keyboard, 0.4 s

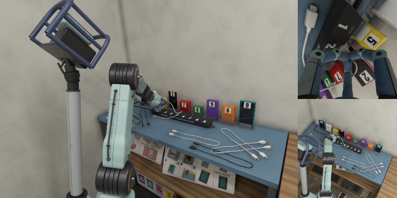R 41 464 1101, 46 69 56, 38 -73 57, 1, tips 0 -4 130, 8 7 132, -9 6 132. Base. Camera 527, -4 34 94, 99 11 0

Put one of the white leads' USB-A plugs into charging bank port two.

> f9 x1
